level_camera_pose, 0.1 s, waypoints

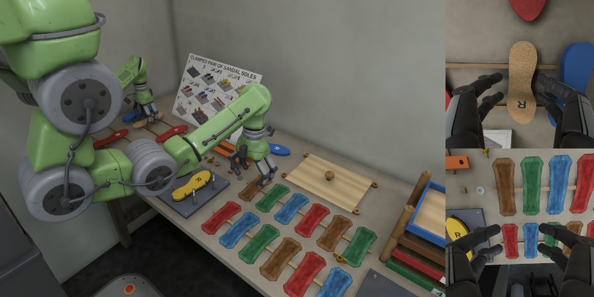R 78 584 660, 0 100 0, 74 0 -68, 57, tips 18 -36 138, 18 37 137, -18 37 137, -18 -37 137. L -363 684 1183, 0 100 0, -74 0 67, 56, tips 19 36 147, 18 -36 147, -18 -36 146, -18 36 146. Base. Camera 709, -1 59 81, 100 1 0
R519646415500600500574500432057t500500500i500500500m500500500r500500500 L409671546500600500426500567056t500500500i500500500m500500500r500500500 B500500500

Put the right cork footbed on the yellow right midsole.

R520646415500600500574500433058 L409673546501600500426500567056t500498499i500501500m500499500
